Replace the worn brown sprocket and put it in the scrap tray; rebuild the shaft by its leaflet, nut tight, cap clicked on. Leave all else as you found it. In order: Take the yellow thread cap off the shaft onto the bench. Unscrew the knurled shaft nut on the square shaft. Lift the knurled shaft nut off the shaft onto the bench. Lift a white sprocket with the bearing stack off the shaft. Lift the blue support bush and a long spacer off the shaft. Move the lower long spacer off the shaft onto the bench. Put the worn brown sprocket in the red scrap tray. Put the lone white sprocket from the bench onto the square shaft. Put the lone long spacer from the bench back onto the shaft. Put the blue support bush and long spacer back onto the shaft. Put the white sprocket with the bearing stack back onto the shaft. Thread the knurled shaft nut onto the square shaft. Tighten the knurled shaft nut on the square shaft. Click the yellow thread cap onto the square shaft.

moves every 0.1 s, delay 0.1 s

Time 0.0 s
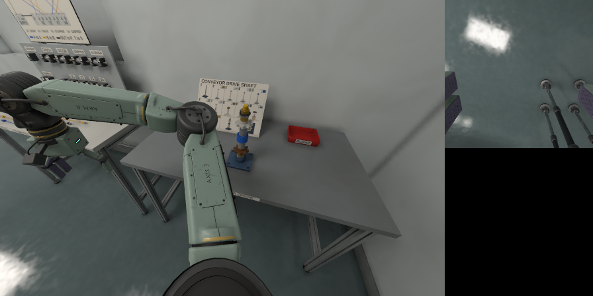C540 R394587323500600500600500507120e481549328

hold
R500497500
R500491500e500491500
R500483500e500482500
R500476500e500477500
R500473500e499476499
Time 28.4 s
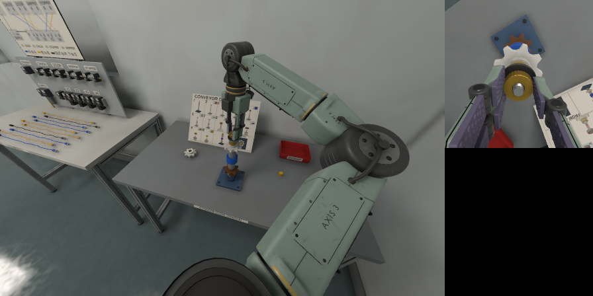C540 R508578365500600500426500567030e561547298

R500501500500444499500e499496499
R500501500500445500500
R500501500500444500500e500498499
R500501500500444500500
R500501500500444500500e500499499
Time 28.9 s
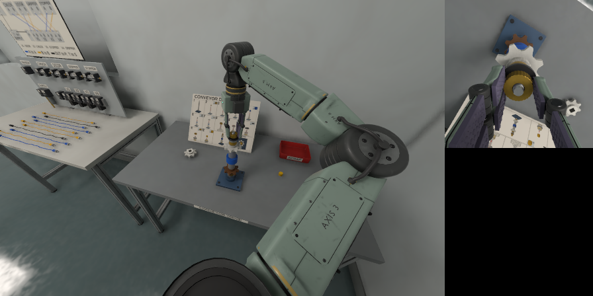C540 R508578365500600500405500470030e561547298

R500501501500443500500e500498499
R500501501500443500500e500501501
R499501501500443500500e500499500
R499501500500444500500
R499501500501443500500e500499499
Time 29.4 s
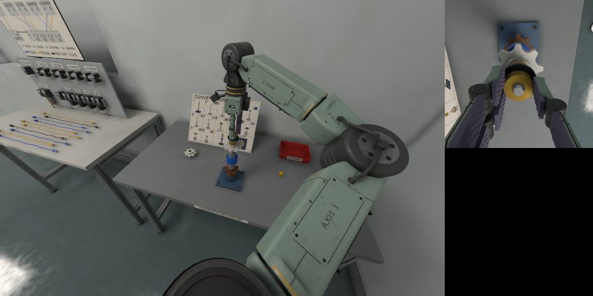C540 R508578365500600500478500402030e561547298

R499501500500443500500e500500499
R499501500500443500500e500499499
R499501500500444500500e501500499
R499501500500444500500e501502500
R499501500500444500500e500500500
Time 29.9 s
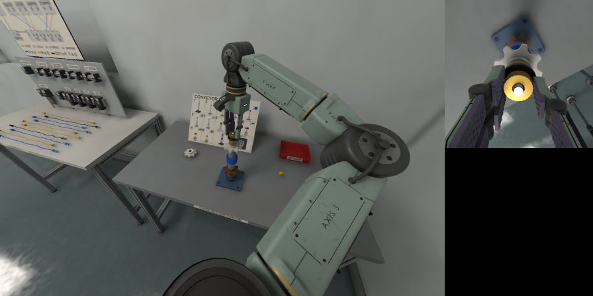C540 R509578366500600500574500432030e561546298

R499501499500443500500e500503502
R499501499500443500500e500499499
R499501499500442500500e500500500
R499502499500447500500
R499502499499466500500
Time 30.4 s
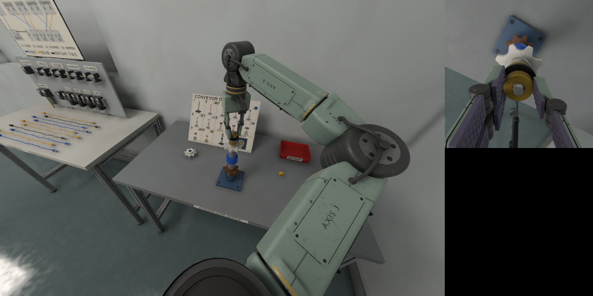C540 R509578366500600501595500530030e561547298

hold
hold
R500502499500500500500
hold
R500502499500502500510
R499501499499508500500
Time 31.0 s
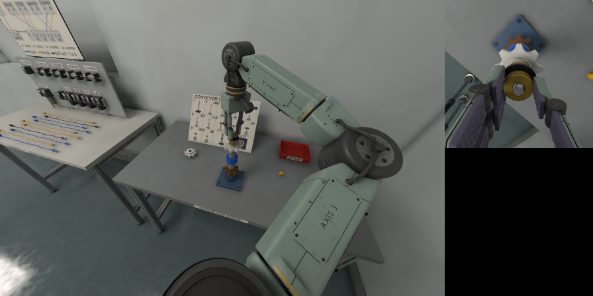C540 R508578366500600500588500548030e561549299

R500499500500518500500
R500498500500534500500
R500499500500548500500
R500500500500554500500e498482491
R500500500500556500500
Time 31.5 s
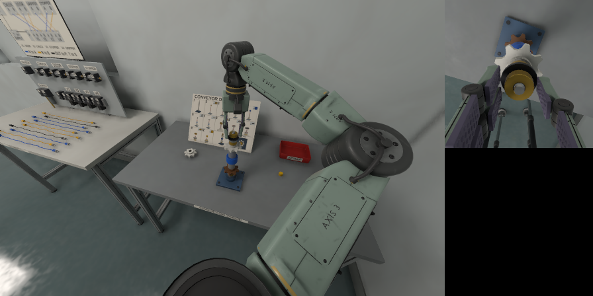C540 R508578366500600500600500492040e561545298

R500500500500556500500
R500500500500557500500
R500500500500557500500e499494496
R500499500501556500500e501499498
R500500500501556501500e501502501
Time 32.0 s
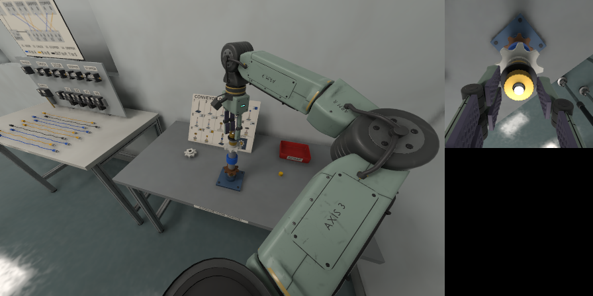C540 R508578366500600500543500410040e559537294

R500500500500556501500e500499499
R500500500500556500500e500501501
R500500500500555500500e500499500
R500500500500557500500e500501500
R500500500500556500500e501504502
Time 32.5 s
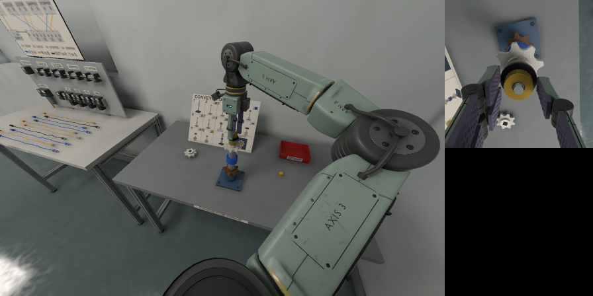C540 R508578366500600500443500418040e559537294

R500500500500556500500e501502501
R500500500500556500500e500500500
R500500500500557500500e500499499
R500500500500556500500e500501500
R500500500500556500500e500499499
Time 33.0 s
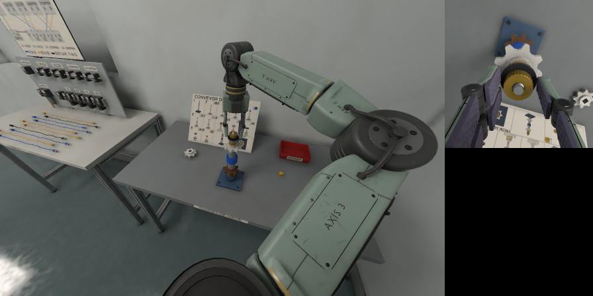C540 R508578366500600500400500508040e559538294

R500500500500556500500e500501500
R500500500500557500500e500499499
R500500500500556500500e501501500
R500500500500557500500e500499499
R499500500500556500500e500500500
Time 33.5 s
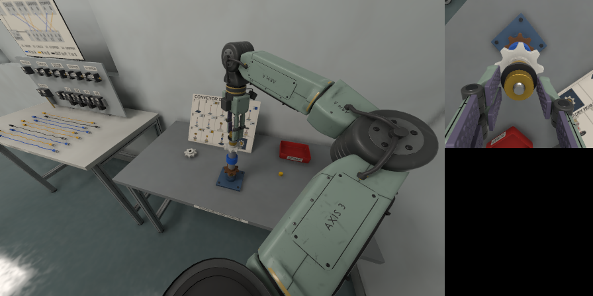C540 R508578365500600500456500590040e559538294

R500500500500557500500e500499499
R500500500500553500480
R500500500500541500500
R500500500500523500500
R500500500500497500500
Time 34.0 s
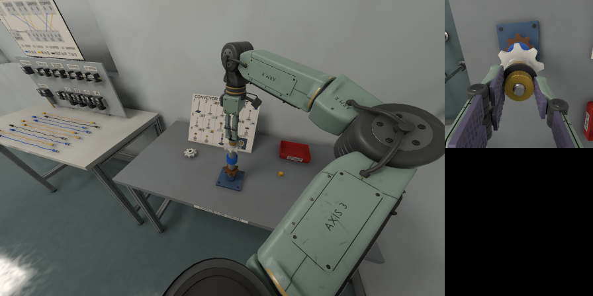C540 R508578366500600500542500591030e559535293

R500500499500473500500
R500500499500456500500e506518508
R500500499500448500500
R501500500500444500500
R501500500500444500500
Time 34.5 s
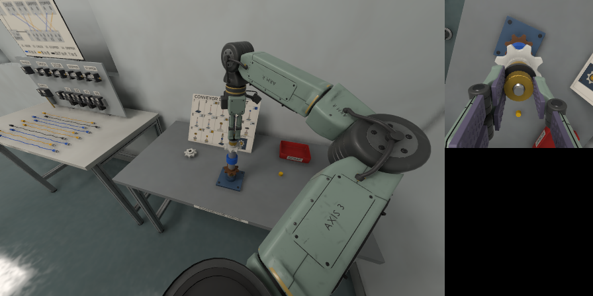C540 R508578365500600500479500598030e560540295

R500500500500445500500
R500500500500444500500
R500500500500444500500e500504502
R500500500500443500500
R500501501500443500500e500497498
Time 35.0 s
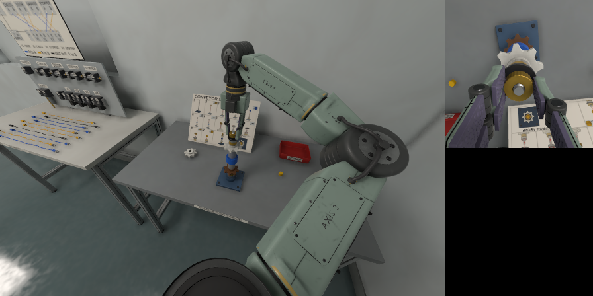C540 R508578365500600500405500531030e561547298

R500501501500444500500
R500501501500443500500e500499499
R500501501500443500500e500499499
R499501501501444500500e500501501
R499501501500443500500e500499499
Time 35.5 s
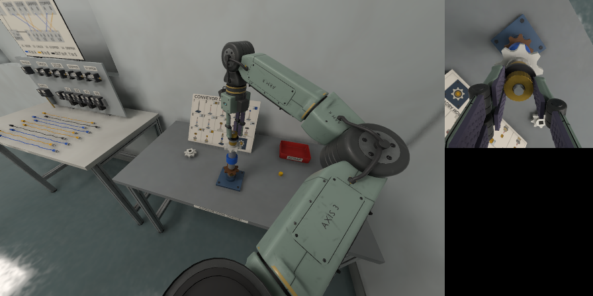C540 R509578365500600500425500434030e561546298

R499501500500443500500
R499501500500444500500e501499498
R499501500500444500500e501499499
R499501500500442500500e500498499
R499501500500444500500e500499499
